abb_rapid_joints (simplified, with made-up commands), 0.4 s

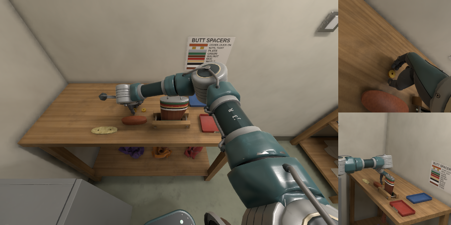R joints 90 15 -110 79 -126 67 -86, 666 17 839, 1 1 -100, 96 -27 1, 35, tips 15 22 124, 23 72 126, 6 72 125, -10 40 66, -21 39 60. Torso joints 646. Base. Head -18 48. Camera 139 -17 1365, 63 -21 -75, -30 -95 1
MoveAbsJ [90.3,15.3,-109.6,78.9,-126.4,67.1,-85.9], v10, fine, tool0;
g_MoveTo 35.4;
Set_thumb [15.1,21.8,124.4];
Set_index [23.3,72.1,125.8];
Set_middle [6.3,72.4,125.4];
Set_ring [-10.0,40.2,66.0];
Set_little [-21.4,38.9,59.6];
Set_torso [645.6];
Set_base [0.0,0.0,0.0];
Set_head [-17.6,48.0];

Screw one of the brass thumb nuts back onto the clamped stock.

MoveAbsJ [89.8,15.2,-109.9,78.7,-126.8,66.8,-85.5], v20, fine, tool0;
g_MoveTo 31.7;
Set_thumb [15.2,24.9,124.4];
Set_index [23.3,68.1,125.9];
Set_middle [6.3,69.4,125.4];
Set_ring [-10.2,39.9,65.1];
Set_little [-21.4,38.8,58.9];
Set_head [-17.5,48.0];
